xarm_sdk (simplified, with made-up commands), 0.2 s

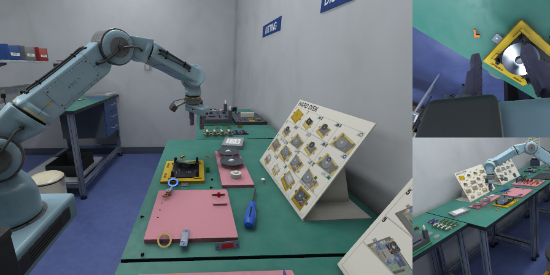R 505 -472 984, 17 2 -99, -69 -71 -13, 47. Base. Camera -508 -496 1219, 96 -3 -29, -3 -100 0
arm.set_servo_cartesian([505.0, -472.5, 983.6, -172.3, -6.3, -45.0])
arm.set_gripper_position(553)
base.move(0.0, 0.0, 0.0)

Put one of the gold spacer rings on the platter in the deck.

arm.set_servo_cartesian([492.9, -477.7, 980.7, -175.3, -3.0, -46.8])
